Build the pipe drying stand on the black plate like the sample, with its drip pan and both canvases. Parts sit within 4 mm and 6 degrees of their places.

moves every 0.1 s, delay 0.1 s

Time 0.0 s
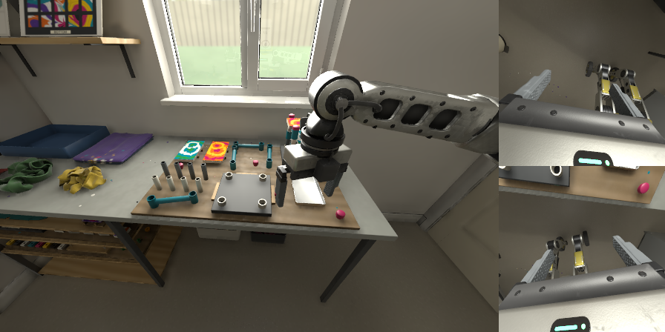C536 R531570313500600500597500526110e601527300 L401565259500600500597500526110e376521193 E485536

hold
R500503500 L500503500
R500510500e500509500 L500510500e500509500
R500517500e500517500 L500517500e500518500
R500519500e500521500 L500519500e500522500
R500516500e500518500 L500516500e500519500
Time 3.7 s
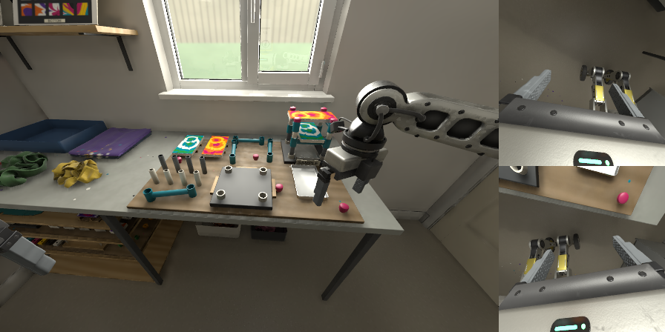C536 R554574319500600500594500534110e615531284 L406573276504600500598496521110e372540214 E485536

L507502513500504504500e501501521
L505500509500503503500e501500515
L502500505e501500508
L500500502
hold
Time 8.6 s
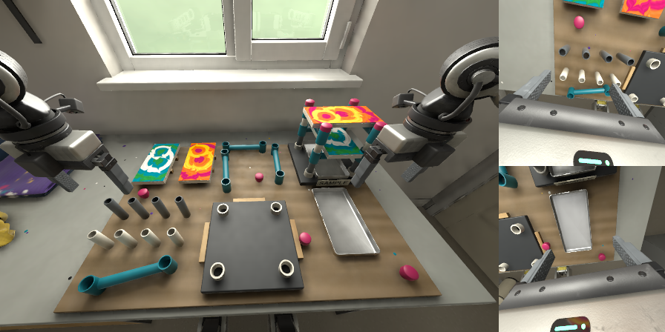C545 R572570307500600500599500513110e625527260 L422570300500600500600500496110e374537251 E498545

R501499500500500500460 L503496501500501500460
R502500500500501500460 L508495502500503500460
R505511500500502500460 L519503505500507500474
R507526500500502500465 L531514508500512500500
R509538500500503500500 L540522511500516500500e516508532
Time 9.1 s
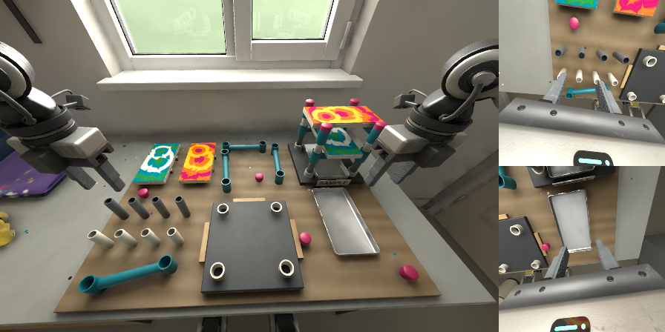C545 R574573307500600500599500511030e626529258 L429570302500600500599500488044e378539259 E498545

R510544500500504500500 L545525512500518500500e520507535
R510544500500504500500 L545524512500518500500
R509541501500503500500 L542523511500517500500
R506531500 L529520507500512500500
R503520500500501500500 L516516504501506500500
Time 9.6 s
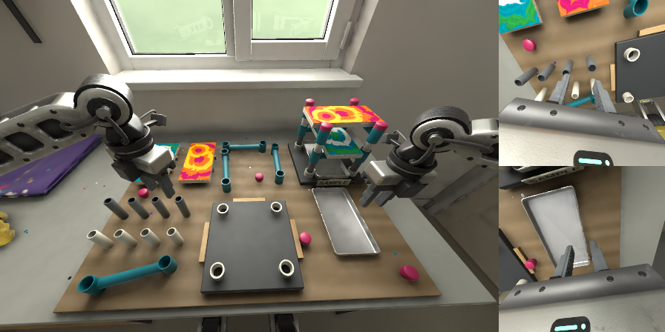C545 R579596307500600499600500505030e627533254 L452583308500600500590500457044e390545276 E498545

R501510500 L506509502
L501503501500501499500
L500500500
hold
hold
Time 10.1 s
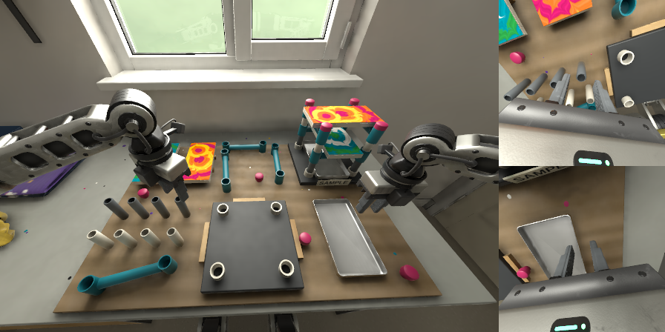C545 R579600307500600499600500504030e627534254 L454587309500600500588500453044e391546277 E498545

hold
R499495497
R498491493
R496493485
R495499479
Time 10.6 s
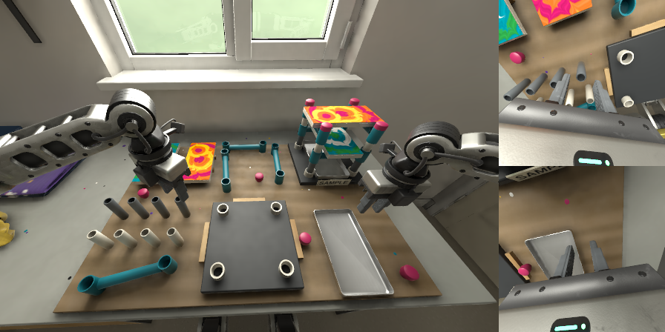C545 R579598305500600500600500504030e628533252 L454587309500600500588500453044e391546277 E498545

R496505482
R498508489
R499506495
hold
hold
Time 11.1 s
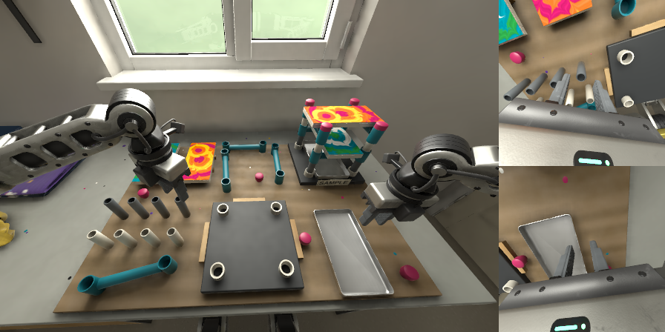C545 R577600298500600500600500504030e629533249 L454587309500600500588500453044e391546277 E498545

hold
hold
R497506502
R494513503501500501500
R494517502
R497518501
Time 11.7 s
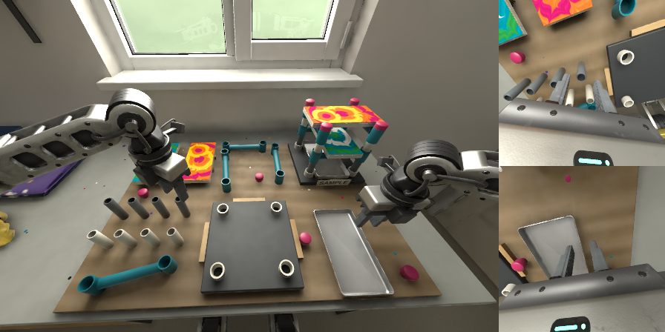C545 R575605299499600500600501504030e628534251 L454587309500600500588500453044e391546277 E498545

R499517501
R500514500
R500507500
hold
R500500500
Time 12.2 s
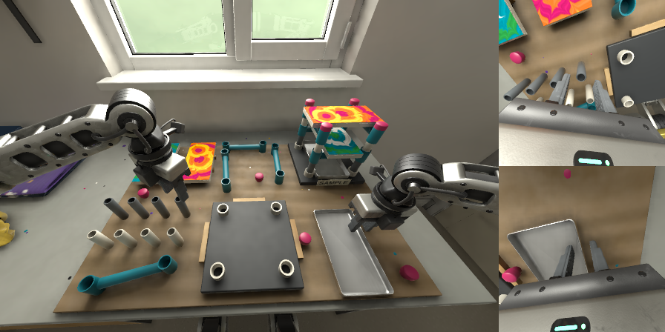C545 R575610299499600500600501504030e627536253 L454587309500600500588500453044e391546277 E498545

R500500500500500500470
hold
hold
hold
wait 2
R499491500
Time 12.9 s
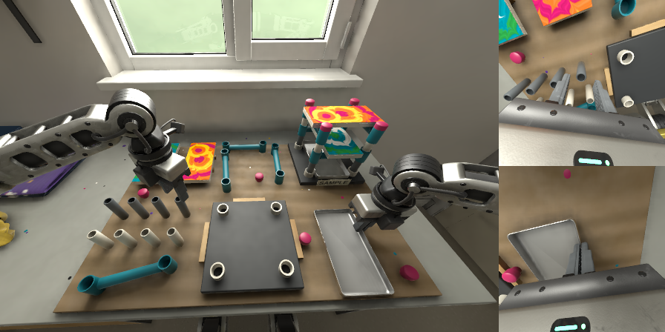C545 R575610299500600500600500504002e627536253 L454587309500600500588500453044e391546277 E498545

R497481500
R487474500
R474472499e494495519
R461478499e488498533
R453487499e480502544 L500500500
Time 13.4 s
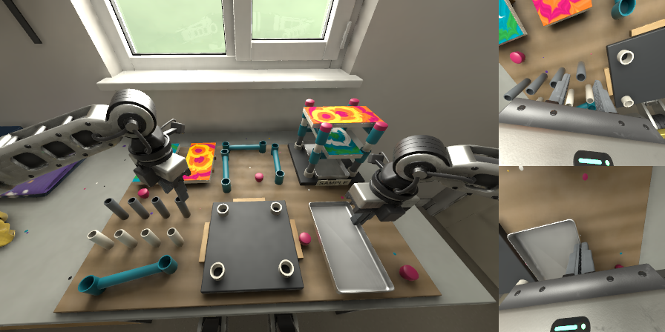C545 R564598298500600501600500504002e625534260 L454587309500600500588500453044e391546277 E498545

R449491499e475503548
R448490498
R448490498
R449491499499500500500
R449491499
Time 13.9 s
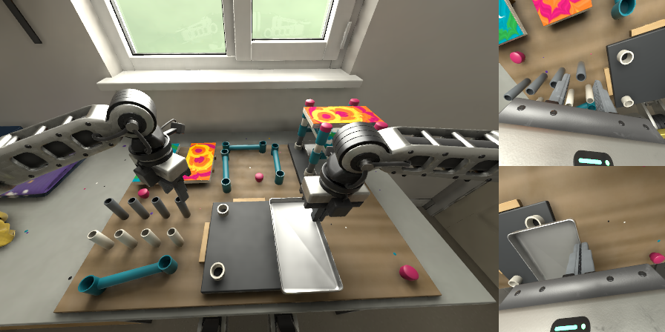C545 R536593298500600500600500504002e607536287 L454587309500600500588500453044e391546277 E498545

R450492499
R458499499e461499526
R467507499
R481514499
R492517499
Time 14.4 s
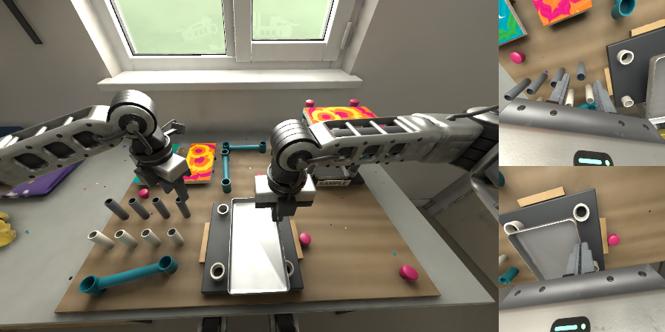C545 R515595297500600500600500504002e587538299 L454587309500600500588500453044e391546277 E498545

R498511500
hold
R500500500
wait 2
R500500506501500500500 L500508500
R500501512 L500517500
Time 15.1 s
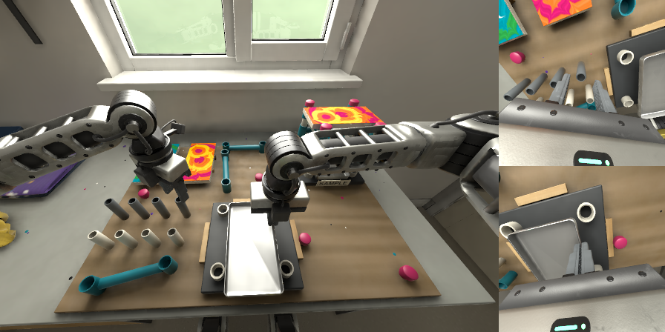C545 R515598297500600500600500504002e587540300 L454587309500600500588500453044e391547276 E498545

R499501514 L499522500
R499501512501500500500 L499523500
R499502507 L499521499500499500500
R500504503 L499517499500499500460
R500508501 L500509500500500501460
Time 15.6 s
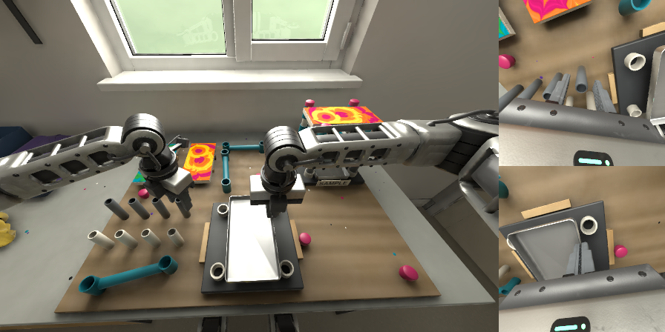C545 R514599303500600502600500504002e586540300 L454599309500600500589500454043e391551274 E498545

R500511500 L500503500500500500470
R500513499 L500501500
R500513499 L500501500500500500500
R500508500
hold
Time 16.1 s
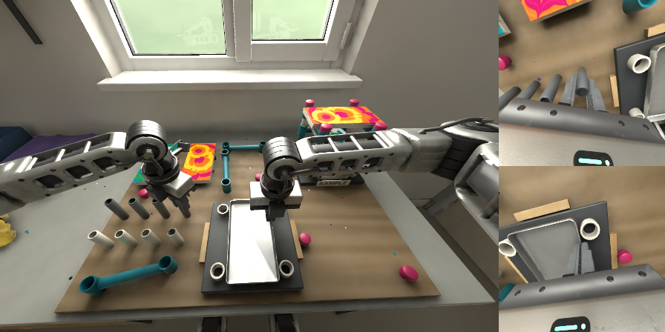C545 R514605303500600502600500504002e586543299 L454600309500600500589500454021e391551274 E498545

hold
R500500500
R500500500500501499528
hold
hold
hold
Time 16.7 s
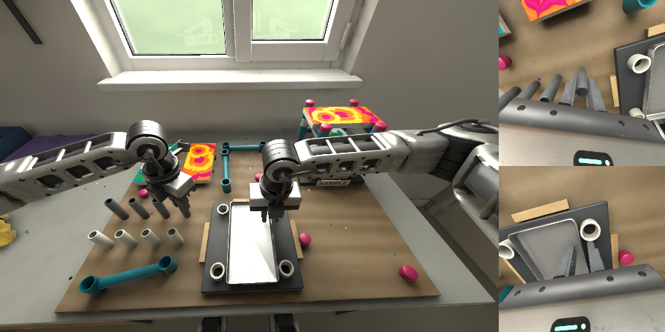C545 R514606303501600501600499503030e586543300 L454600309500600500589500454021e391551274 E498545

hold
hold
R500491500 L500492500
R503482500 L501482500
R513476501 L504471500
R525475502 L510465500
